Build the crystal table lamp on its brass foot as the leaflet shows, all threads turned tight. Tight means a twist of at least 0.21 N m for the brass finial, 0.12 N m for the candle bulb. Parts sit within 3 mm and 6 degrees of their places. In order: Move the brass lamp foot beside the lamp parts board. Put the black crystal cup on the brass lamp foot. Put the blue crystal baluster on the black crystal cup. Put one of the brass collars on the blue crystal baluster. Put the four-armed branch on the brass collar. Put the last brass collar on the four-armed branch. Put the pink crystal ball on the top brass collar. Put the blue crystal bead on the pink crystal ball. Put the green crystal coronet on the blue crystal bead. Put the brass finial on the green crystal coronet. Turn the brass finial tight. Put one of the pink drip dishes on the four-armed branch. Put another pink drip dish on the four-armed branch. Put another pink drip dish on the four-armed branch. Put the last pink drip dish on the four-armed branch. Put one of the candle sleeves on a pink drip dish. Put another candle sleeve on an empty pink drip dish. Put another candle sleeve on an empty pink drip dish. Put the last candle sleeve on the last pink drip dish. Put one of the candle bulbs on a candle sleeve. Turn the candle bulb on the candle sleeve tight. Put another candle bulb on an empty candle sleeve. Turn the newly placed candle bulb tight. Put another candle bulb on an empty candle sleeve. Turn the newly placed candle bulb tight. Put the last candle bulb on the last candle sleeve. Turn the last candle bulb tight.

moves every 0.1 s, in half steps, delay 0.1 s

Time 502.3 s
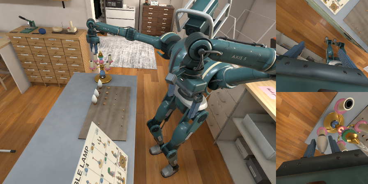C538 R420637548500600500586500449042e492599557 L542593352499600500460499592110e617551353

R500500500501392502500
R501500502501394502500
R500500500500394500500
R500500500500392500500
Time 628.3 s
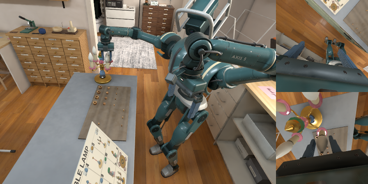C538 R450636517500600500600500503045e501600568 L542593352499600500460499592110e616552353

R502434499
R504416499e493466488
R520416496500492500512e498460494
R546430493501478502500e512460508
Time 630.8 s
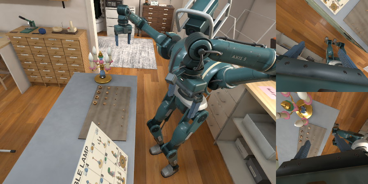C538 R480606517500600500587500550080e512584576 L542593352499600500460499592110e616552353

done
